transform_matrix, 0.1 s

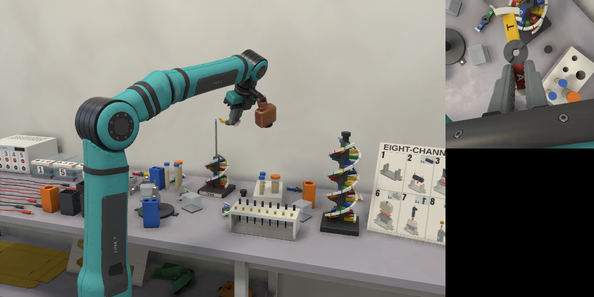R 677 21 328, 17 44 -88, 96 -26 6, 13. Base. Camera -493 -777 590, 78 57 -25, 58 -81 -1
matrix: 0.203 0.964 0.173 0.677 0.860 -0.260 0.439 0.021 0.469 0.060 -0.881 0.328; gripper: 0.013
base: 0.000 0.000 0.000

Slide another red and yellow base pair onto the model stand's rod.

matrix: 0.285 0.938 0.197 0.716 0.822 -0.345 0.454 0.084 0.494 0.032 -0.869 0.354; gripper: 0.000
